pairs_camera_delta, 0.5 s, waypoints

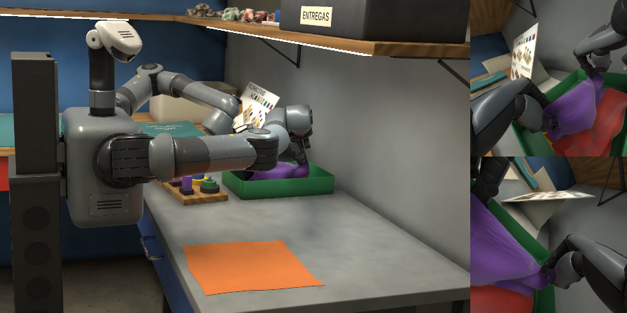R 209 11 1897, 27 85 46, -11 -45 89, 0, tips 14 42 121, 23 46 123, 6 54 122, -14 43 56. L 48 29 1863, 37 86 34, -13 41 -90, 0, tips 17 -36 123, 24 -50 125, 6 -45 123, -14 -43 56. Base. Camera 549, 5 -97 -24

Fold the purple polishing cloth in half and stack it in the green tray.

R: position x=+7 y=+21 z=-16 rotation rx=-0.1 ry=+0.0 rz=+0.1 grip=+1 thumb thumb_x=+7 thumb_y=+24 thumb_z=-12 index index_x=-1 index_y=-15 index_z=-7 middle middle_x=+0 middle_y=-8 middle_z=-4 ring ring_x=+0 ring_y=-1 ring_z=+0 | L: position x=+5 y=+13 z=-14 thumb thumb_x=+4 thumb_y=-33 thumb_z=-16 index index_x=-1 index_y=+19 index_z=-9 middle middle_x=+0 middle_y=+11 middle_z=-7 ring ring_x=+0 ring_y=+1 ring_z=+1 | base forward=+0 left=+0 turn_left=+0.0
